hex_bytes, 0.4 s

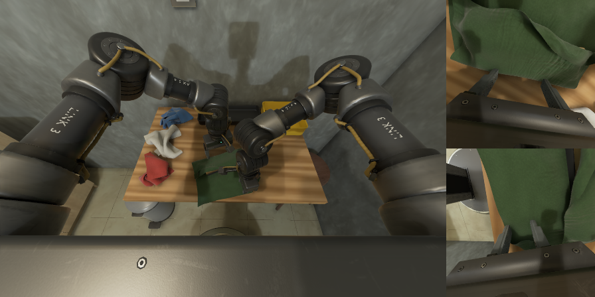R 82 589 229, 0 100 0, -24 0 97, 40. L -20 574 378, 1 100 0, -94 1 -34, 90. Base. Head 0 55. Camera 602, 0 82 57, 100 0 0

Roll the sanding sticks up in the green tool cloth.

800800800800800800A2E7FA8047058008008002E1800800800800800
